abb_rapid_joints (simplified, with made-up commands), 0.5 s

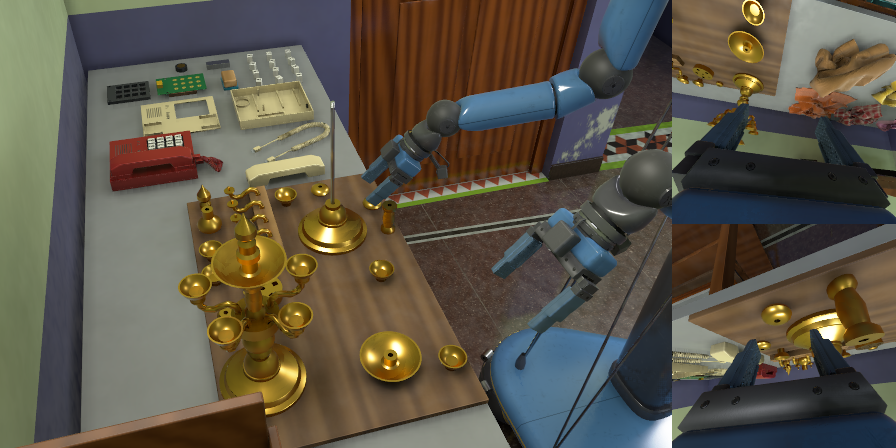R joints 16 -1 79 5 -38 -8, 545 -335 69, 64 -12 -76, 19 98 0, 70. L joints 0 -5 125 0 -78 0, 526 216 293, 66 0 -75, 0 100 0, 94. Torso joints 818. Base. Camera 945 718 955, -22 -72 -66, -96 29 0
T_ROB_R: MoveAbsJ [15.9,-0.8,79.0,5.3,-37.9,-7.8], v10, fine, tool0;
T_ROB_R: g_MoveTo 70.2;
T_ROB_L: MoveAbsJ [0.0,-5.1,124.5,0.0,-78.4,-0.1], v10, fine, tool0;
T_ROB_L: g_MoveTo 94.0;
Set_torso [818.4];
Set_base [0.0,0.0,0.0];

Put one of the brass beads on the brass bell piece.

T_ROB_R: MoveAbsJ [16.4,-0.6,76.8,6.0,-35.8,-8.8], v30, fine, tool0;
T_ROB_L: MoveAbsJ [0.0,-5.1,124.6,0.0,-78.4,-0.1], v10, fine, tool0;
Set_base [-0.1,0.0,0.0];
